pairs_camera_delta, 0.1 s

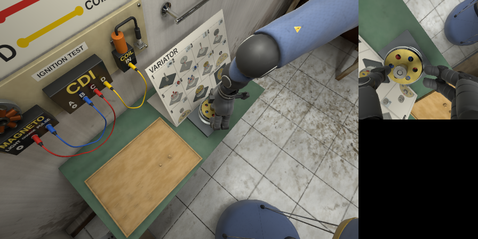R 142 -16 725, -4 39 92, 9 92 -38, 78, tips 0 -79 176, 15 21 158, -15 21 157. Base. Camera 750, 4 -39 -92

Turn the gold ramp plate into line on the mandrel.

position x=-1 y=+4 z=-1 rotation rx=+0.3 ry=-9.4 rz=-22.1 grip=-19 thumb thumb_x=+0 thumb_y=+18 thumb_z=+2 index index_x=+0 index_y=-1 index_z=-1 middle middle_x=+0 middle_y=-1 middle_z=-1 | base forward=+0 left=+0 turn_left=+0.0
